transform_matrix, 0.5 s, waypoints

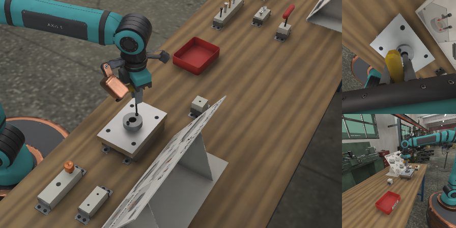R 453 367 157, 0 0 -100, 99 -11 0, 17. Camera 1228 -81 1041, -55 41 -73, 58 82 2
matrix: 0.111 0.994 0.000 0.453 0.994 -0.111 -0.004 0.367 -0.004 0.000 -1.000 0.157; gripper: 0.017

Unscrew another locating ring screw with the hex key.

matrix: -0.188 0.982 0.000 0.452 0.982 0.188 -0.005 0.366 -0.005 -0.001 -1.000 0.148; gripper: 0.001
